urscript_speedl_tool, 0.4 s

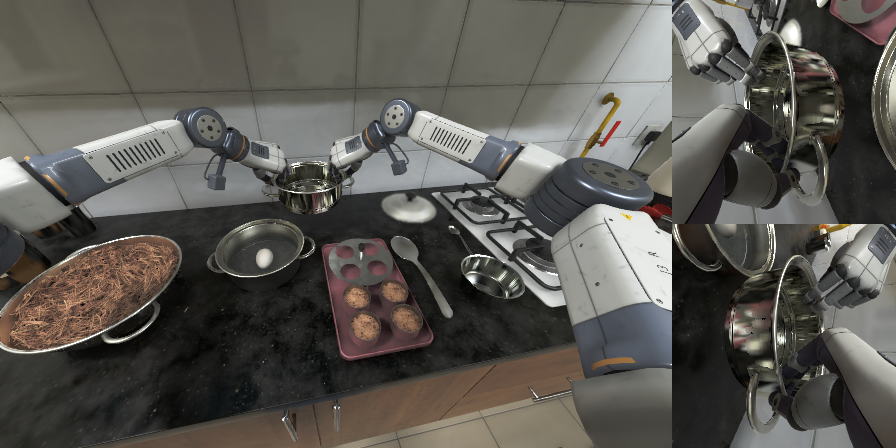R 17 276 589, -11 82 56, -98 0 -18, 0, tips 16 41 123, 22 55 126, 8 54 124, -10 41 57, -21 41 52. L -165 276 557, -9 82 57, -98 1 -17, 0, tips 17 -40 123, 24 -54 126, 7 -54 124, -10 -41 57, -22 -41 52. Base. Head -10 37. Camera 1299, 0 60 80, 100 0 0

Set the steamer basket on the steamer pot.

speedl(in_tool([0.118, 0.130, -0.080, 0.00, 0.00, 0.00]), a=5) # right
rq_move(255) # right
set_thumb([-0.004, -0.002, 0.000]) # right
set_index([0.000, 0.000, 0.000]) # right
set_middle([-0.001, -0.002, -0.001]) # right
set_ring([0.000, 0.000, 0.000]) # right
set_little([0.000, 0.000, 0.000]) # right
speedl(in_tool([0.118, 0.130, -0.078, 0.01, 0.01, 0.01]), a=5) # left
rq_move(255) # left
set_thumb([-0.003, 0.001, 0.000]) # left
set_index([0.000, 0.000, 0.000]) # left
set_middle([0.000, 0.000, 0.000]) # left
set_ring([-0.002, -0.004, -0.002]) # left
set_little([-0.002, -0.004, -0.004]) # left
set_base([0.000, 0.000, 0.000])
set_head([0.00, 0.00])
